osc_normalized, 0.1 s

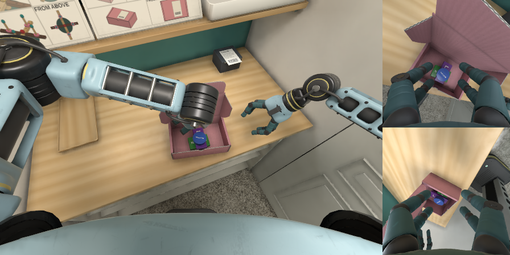R 439 -220 143, 7 51 -86, -82 -46 -34, 54, tips 19 -35 131, 19 35 131, -19 35 131, -19 -35 131. L 424 -3 192, 46 7 -89, 59 -76 25, 47, tips 19 31 131, 19 -32 131, -19 -32 131, -19 32 131. Base. Head 0 60. Camera 121 -2 647, 50 0 -86, 0 -100 0

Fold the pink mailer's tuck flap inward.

[0.013, 0.030, -0.040, 0.045, 0.047, -0.144, 0.02, 0.000, 0.000, 0.000, 0.000, 0.000, 0.000, 0.000, 0.000, 0.000, 0.000, 0.000, 0.000, 0.016, 0.001, 0.092, -0.065, -0.006, 0.143, 0.32, 0.000, -0.010, 0.000, 0.000, 0.008, 0.000, 0.000, 0.008, 0.000, 0.000, -0.008, 0.000, 0.000, 0.000, 0.000, 0.000, 0.000]
